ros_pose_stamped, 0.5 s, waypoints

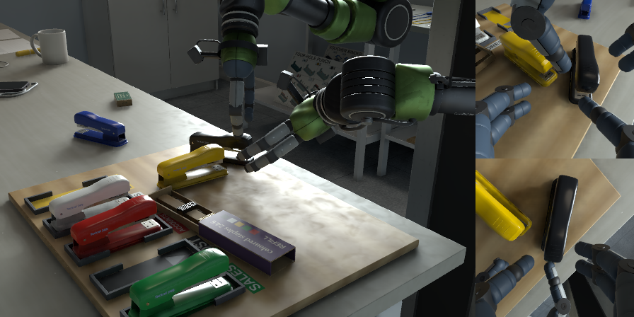R 342 -190 839, -5 -5 -100, -68 -73 7, 47, tips 0 -33 145, 12 31 147, -12 31 146. L 350 -136 802, 48 -63 -61, -82 -57 -6, 55, tips 0 37 145, 12 -36 147, -12 -35 147. Camera 873 525 1160, -54 -74 -40, -80 59 -1
right_pose: {position: {x: 0.3422, y: -0.1902, z: 0.8394}, orientation: {x: 0.930, y: -0.366, z: -0.014, w: 0.033}}
right_gripper: {position: 0.0468}
right_thumb: {thumb_x: 0.0000, thumb_y: -0.0327, thumb_z: 0.1455}
right_index: {index_x: 0.0115, index_y: 0.0313, index_z: 0.1468}
right_middle: {middle_x: -0.0115, middle_y: 0.0312, middle_z: 0.1465}
left_pose: {position: {x: 0.3500, y: -0.1360, z: 0.8017}, orientation: {x: 0.790, y: -0.426, z: 0.403, w: 0.180}}
left_gripper: {position: 0.0547}
left_thumb: {thumb_x: 0.0000, thumb_y: 0.0365, thumb_z: 0.1454}
left_index: {index_x: 0.0115, index_y: -0.0355, index_z: 0.1468}
left_middle: {middle_x: -0.0115, middle_y: -0.0352, middle_z: 0.1468}

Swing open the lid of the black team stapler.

right_pose: {position: {x: 0.3420, y: -0.1892, z: 0.8079}, orientation: {x: 0.931, y: -0.363, z: -0.011, w: 0.031}}
right_thumb: {thumb_x: 0.0000, thumb_y: -0.0327, thumb_z: 0.1454}
right_index: {index_x: 0.0115, index_y: 0.0314, index_z: 0.1468}
right_middle: {middle_x: -0.0115, middle_y: 0.0313, middle_z: 0.1464}
left_pose: {position: {x: 0.3572, y: -0.1480, z: 0.7843}, orientation: {x: 0.790, y: -0.428, z: 0.403, w: 0.176}}
left_gripper: {position: 0.0551}
left_thumb: {thumb_x: 0.0000, thumb_y: 0.0362, thumb_z: 0.1455}
left_index: {index_x: 0.0115, index_y: -0.0358, index_z: 0.1468}
left_middle: {middle_x: -0.0115, middle_y: -0.0360, middle_z: 0.1467}
